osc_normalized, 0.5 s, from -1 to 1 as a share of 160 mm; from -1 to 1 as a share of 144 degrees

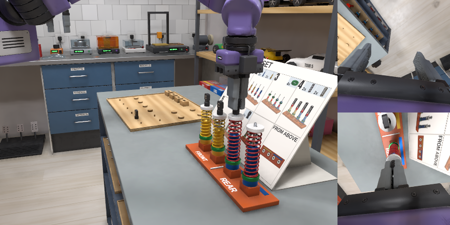R 185 -764 1022, 1 0 -100, 75 -67 0, 8. L 490 166 1153, 0 0 -100, 0 100 0, 94. Base. Camera -474 -966 1220, 82 48 -31, 50 -86 0

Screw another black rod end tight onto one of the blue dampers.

[0.002, -0.003, 0.000, 0.002, 0.001, -0.001, 0.34, 0.000, 0.000, 0.000, 0.000, 0.000, 0.000, -1.00, 0.000, 0.000, 0.000]
